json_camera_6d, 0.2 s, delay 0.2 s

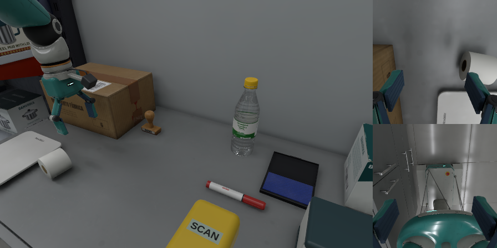R -112 242 -78, 2 85 53, -50 47 -73, 96. L -283 -3 601, 11 87 48, -48 47 -74, 83. Camera 417, -2 -85 -53
{"right": {"position": [-0.112, 0.242, -0.078], "rotation": [0.868, 0.252, -0.429, -0.497, 0.465, -0.733], "gripper": 0.096}, "left": {"position": [-0.283, -0.003, 0.601], "rotation": [0.872, 0.150, -0.465, -0.477, 0.469, -0.743], "gripper": 0.083}}

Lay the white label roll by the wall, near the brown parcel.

{"right": {"position": [-0.112, 0.242, -0.078], "rotation": [0.868, 0.251, -0.429, -0.497, 0.465, -0.733], "gripper": 0.096}, "left": {"position": [-0.298, 0.011, 0.587], "rotation": [0.855, 0.167, -0.491, -0.508, 0.460, -0.728], "gripper": 0.070}}
